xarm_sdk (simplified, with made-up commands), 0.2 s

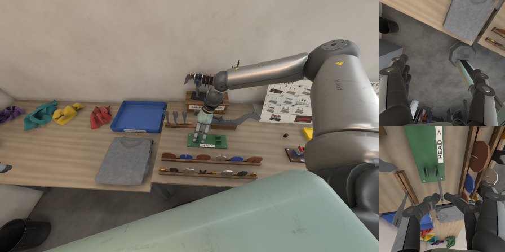R 510 -182 161, -3 29 -96, -95 30 12, 6, tips 0 -12 145, 23 80 144, 0 11 146, -23 80 144. L 340 446 460, 0 0 -100, 0 -100 0, 126, tips 0 76 145, 23 -74 147, 0 -74 147, -23 -74 147. Base. Head -16 53. Camera 125 -20 753, 57 -17 -80, -28 -96 0
right.set_servo_cartesian([509.5, -182.2, 161.3, 172.9, 15.4, -109.2])
right.set_gripper_position(40)
right.move_thumb(0.0, -12.4, 144.9)
right.move_index(23.0, 80.0, 144.4)
right.move_middle(0.0, 11.2, 146.4)
right.move_ring(-23.0, 80.0, 144.4)
left.set_servo_cartesian([339.9, 445.6, 460.1, 179.9, 0.1, 0.0])
left.set_gripper_position(850)
left.move_thumb(0.0, 75.7, 144.9)
left.move_index(23.0, -74.1, 146.5)
left.move_middle(0.0, -74.1, 146.5)
left.move_ring(-23.0, -74.1, 146.5)
base.move(0.0, 0.0, 0.0)
head.move(-16.1, 53.3)

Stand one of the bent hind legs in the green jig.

right.set_servo_cartesian([510.7, -181.8, 168.6, 172.9, 15.4, -109.2])
right.set_gripper_position(122)
right.move_thumb(0.0, -18.4, 144.9)
right.move_index(23.0, 97.0, 134.4)
right.move_middle(0.0, 17.8, 146.3)
right.move_ring(-23.0, 97.0, 134.4)
left.set_servo_cartesian([339.9, 445.6, 460.2, 179.9, 0.2, 0.0])
base.move(0.0, 0.1, 0.0)
head.move(-16.0, 53.3)
